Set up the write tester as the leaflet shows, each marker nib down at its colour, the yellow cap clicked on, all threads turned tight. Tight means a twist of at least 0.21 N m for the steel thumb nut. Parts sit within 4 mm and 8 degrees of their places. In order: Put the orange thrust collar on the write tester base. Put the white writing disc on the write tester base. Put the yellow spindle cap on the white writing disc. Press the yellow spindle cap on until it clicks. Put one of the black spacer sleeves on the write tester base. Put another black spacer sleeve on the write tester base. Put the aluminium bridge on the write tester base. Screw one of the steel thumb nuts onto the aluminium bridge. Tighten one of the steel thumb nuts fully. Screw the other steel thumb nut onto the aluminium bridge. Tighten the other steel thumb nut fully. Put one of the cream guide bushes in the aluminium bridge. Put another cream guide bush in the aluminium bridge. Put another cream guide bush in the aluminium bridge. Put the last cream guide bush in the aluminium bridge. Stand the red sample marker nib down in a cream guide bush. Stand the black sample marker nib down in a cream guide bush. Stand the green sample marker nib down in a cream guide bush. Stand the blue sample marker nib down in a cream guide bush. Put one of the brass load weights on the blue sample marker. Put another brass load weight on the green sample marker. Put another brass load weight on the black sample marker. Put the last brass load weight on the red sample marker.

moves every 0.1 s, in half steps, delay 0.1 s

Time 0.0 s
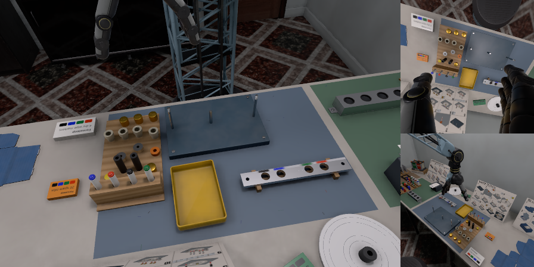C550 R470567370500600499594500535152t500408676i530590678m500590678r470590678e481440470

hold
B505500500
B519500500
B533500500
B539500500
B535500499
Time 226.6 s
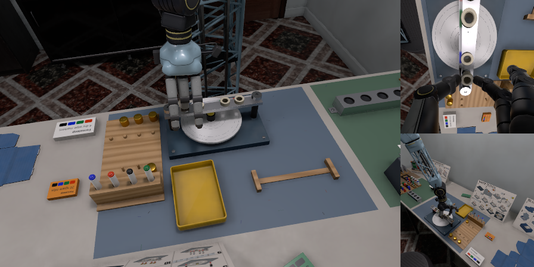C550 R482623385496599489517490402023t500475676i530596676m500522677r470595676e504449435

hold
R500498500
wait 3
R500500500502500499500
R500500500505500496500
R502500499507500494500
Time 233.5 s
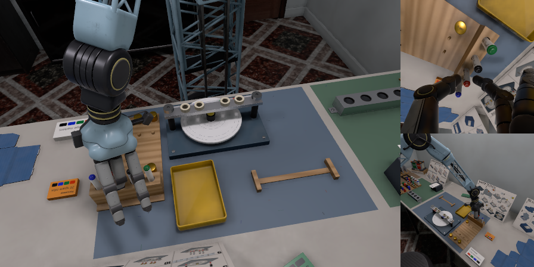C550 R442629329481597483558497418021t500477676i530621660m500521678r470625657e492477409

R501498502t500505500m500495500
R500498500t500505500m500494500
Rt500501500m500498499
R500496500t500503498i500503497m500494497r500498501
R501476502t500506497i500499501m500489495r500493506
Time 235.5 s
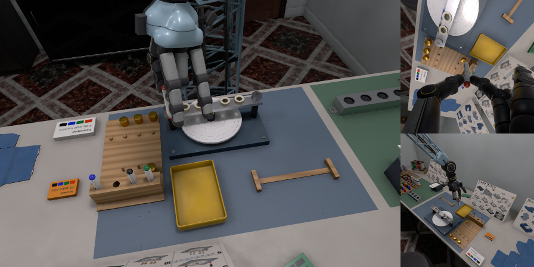C550 R483588360482597483557496418010t500481675i530608670m500515678r470599675e519439452

R586510566
R586514564
R586520564503500497500
R586522564
R581526562
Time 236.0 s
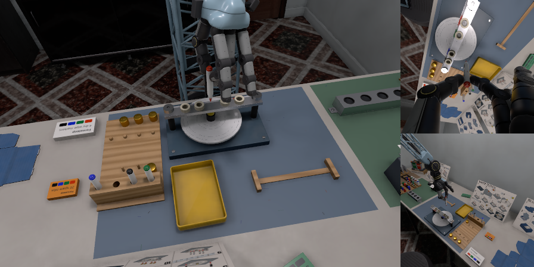C550 R506592379484597484556496417010t500481675i530608670m500515678r470599675e527435463

R575528555
R561530544
R543530533501500498500
R522528518
R508522506
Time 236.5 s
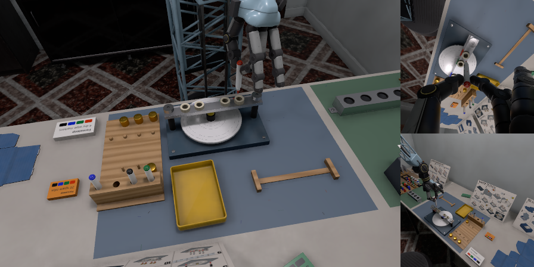C550 R522600391484597484556496417010t500481675i530608670m500515678r470599675e535436464

R501512502
R500504500
hold
hold
hold
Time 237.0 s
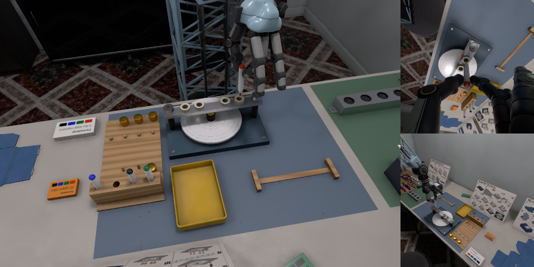C550 R523603391485598484556496418010t500481675i530608670m500515678r470599675e535437462

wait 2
R501504502497500503500
R503508503495500506500
R505518503
R502526499
R498530499
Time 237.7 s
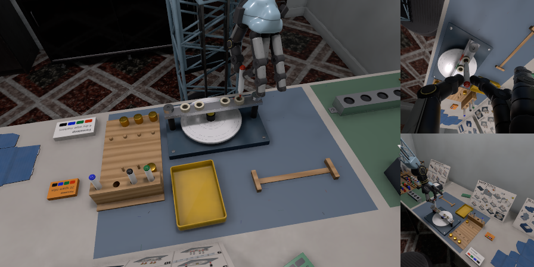C550 R523605392482597482556495418010t500481675i530608670m500515678r470599675e540439460

R500528500
R501520502
R500512500
R500508500
R500506500
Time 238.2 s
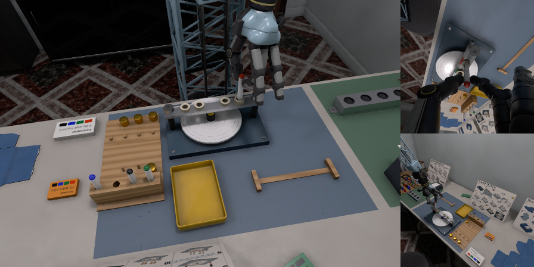C550 R523611392482597482556495418010t500481675i530608670m500515678r470599675e543441456

R500504500
hold
hold
R500512500
R501528502
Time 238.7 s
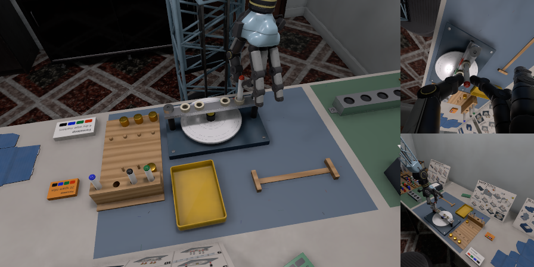C550 R523612392482597482556495418010t500481675i530608670m500515678r470599675e543442454

R500536500
R500534500
R500526500
R501520502
R501510502
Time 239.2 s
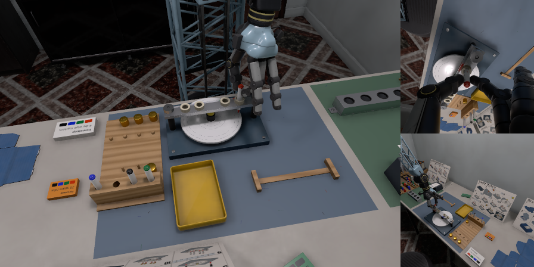C550 R523620392482597483556495418010t500481675i530608670m500515678r470599675e547447447

hold
hold
hold
R500502500
hold
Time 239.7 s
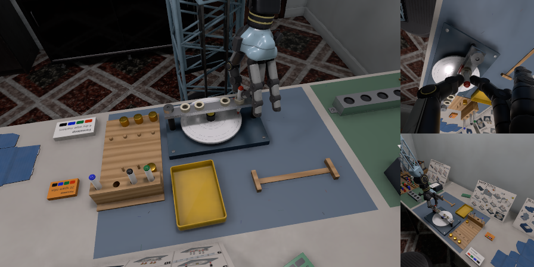C550 R523621392482597482556495418010t500481675i530608670m500515678r470599675e547448446

hold
hold
Rt500504499m500495498
R500500500500498500500t500501500m500499500
Rt500499500m500501500
R500500500500500500500t500499500
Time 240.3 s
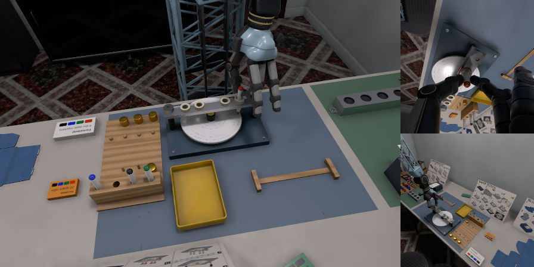C550 R523621392483597482557495418012t500481676i530608670m500516678r470599675e547448446

Rt500499500m500501500
R500498500t500498500
R498478501t500494500i500501499m500505500r500502499
R498460499t500492500i500508494m500509500r500513492
R492456494t500494500i500512491r500515490
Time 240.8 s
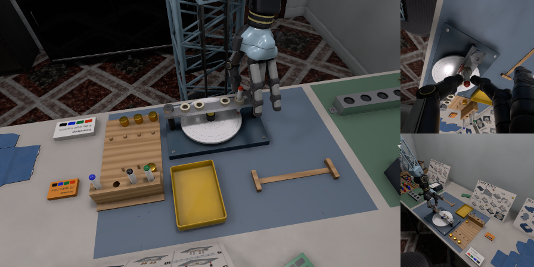C550 R523618392482597482557495418019t500477676i530608670m500519678r470600674e545445450

R481464485t500497500i500511491r500515490
R460476464i500509493r500514489e473494500
R437484448i500506495r500510492
R423490437r500507494e456508465
R417494433e452512458
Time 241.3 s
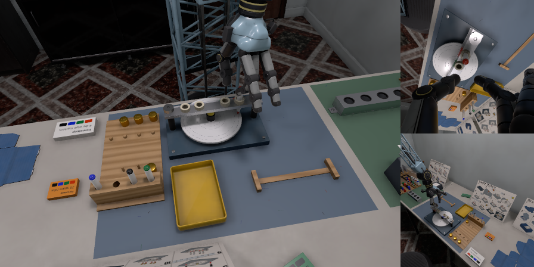C550 R513611383482597482557495418030t500472676i530624658m500526678r470622659e535443449

R419496432i500500499e447516455
R419498432r500501499e443518456
R415500431i500501498e443522454
R414504429500500500500i500503497e441526455
R414504427i500503497e439528456
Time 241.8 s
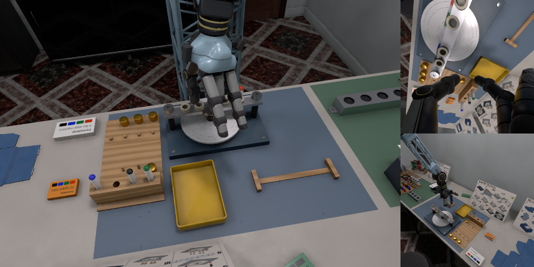C550 R490610364482597483557496418030t500472676i530620661m500526678r470624657e520449436

R413506430e441530455
R414508429i500503497e441532455
R416510429i500503497e441538457
R415512431i500503497e442540459
R419514432i500503497e444544460
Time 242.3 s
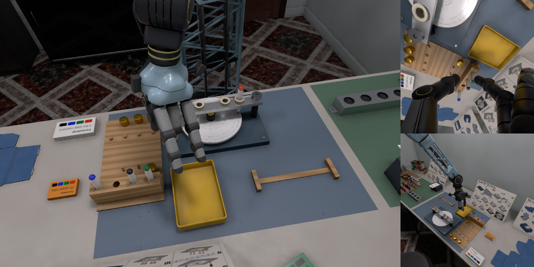C550 R467612344482597484557496418030t500472676i530617663m500526678r470624657e504458423

R430518441499500498500e451542462
R445522454i500505496e461538468
R464522471e474528476
R486522489e488518487
R498514499i500505496
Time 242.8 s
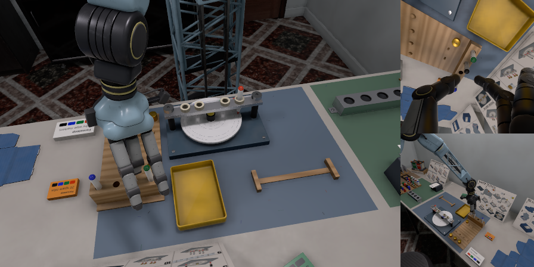C550 R453618331483597484557496418030t500472676i530619662m500526678r470624657e495468415

Ri500505496
hold
hold
Ri500502498
hold
hold
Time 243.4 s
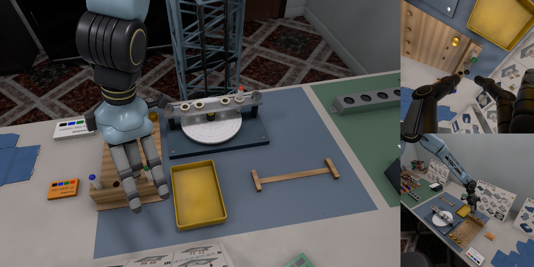C550 R453619331483597483557496418030t500472676i530623659m500526678r470624657e495468415

R500514500501500502500
R500528500499500504500
R501538498
R500536500
R498528501501498502500
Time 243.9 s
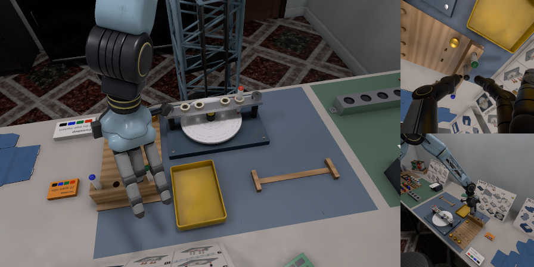C550 R453626330481597483557497418030t500472676i530623659m500526678r470624657e496472411

R500522500
R502510499
hold
hold
R500500500
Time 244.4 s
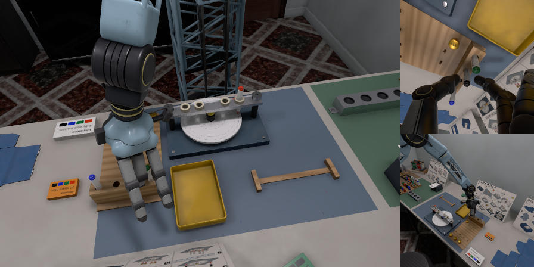C550 R453629331481597483558497418030t500472676i530623659m500526678r470624657e497474410

Rt500502500i500502498m500498500
Rt500505500m500495500
Rm500495500
Rt500505500m500495500
Rt500505500m500495500
Rt500505500m500495500
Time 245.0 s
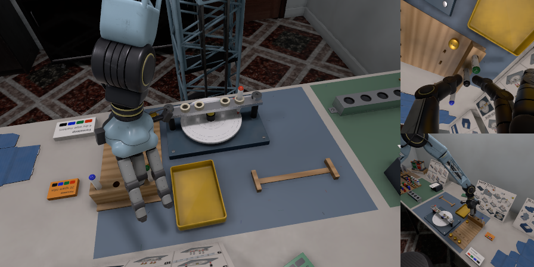C550 R452629331481597483558497418018t500478676i530622660m500520678r470624657e497474410

Rt500505500m500495500
Rt500505500m500495500
Rt500501500m500497499
Rt500503498i500501499m500493497r500497503
R500496500t500506497i500497503m500489495r500493506
R502478499t500508497i500493506m500488495r500493506
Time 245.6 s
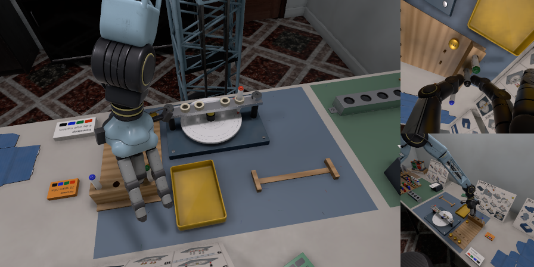C550 R452629331481597483558497418011t500481676i530621660m500516678r470623658e497474410

R502456501i500491507r500492506
R502440501i500492506r500492506
R503434503i500494504r500492506
R509440510i500495503r500492505
R516452525i500495503r500492505
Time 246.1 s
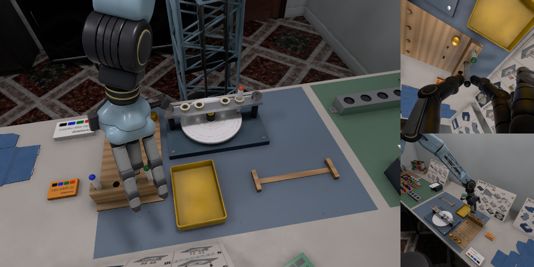C550 R453616331481597483558497418010t500482676i530610669m500515678r470611668e498465418

R529460548i500494504r500492505
R542462571501502498500i500494504r500492505
R550462583
R548466586i500499500r500496502
R549472588501500498500
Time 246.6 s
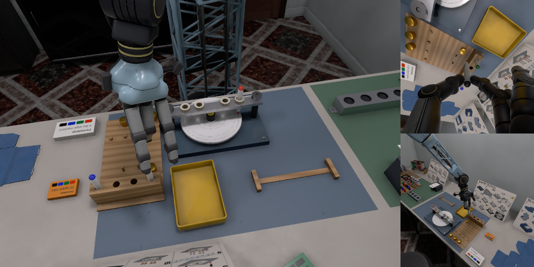C550 R463605348482597483557496418010t500482676i530603674m500515678r470600675e505451433

R551476589i500500499
R551478589503500497500i500497501r500498500
R551482587i500495502
R548488584i500494503r500497501
R544494579503502497500
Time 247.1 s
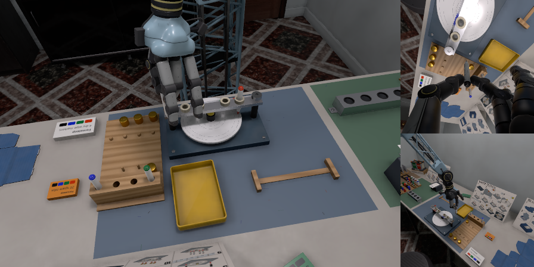C550 R476599372483597483557496418010t500482676i530599674m500515678r470596675e512439451

R535504561
R525514543
R514520521
R504518507
R501512502
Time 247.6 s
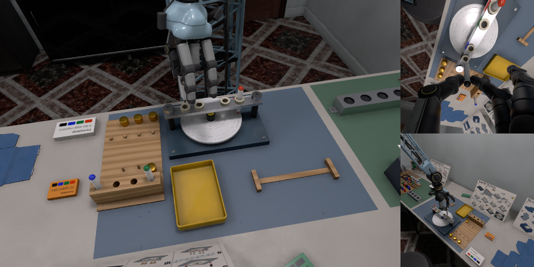C550 R483601385484597484556496418010t500482676i530596676m500515678r470595676e514438455

R500504500
hold
hold
hold
hold
hold
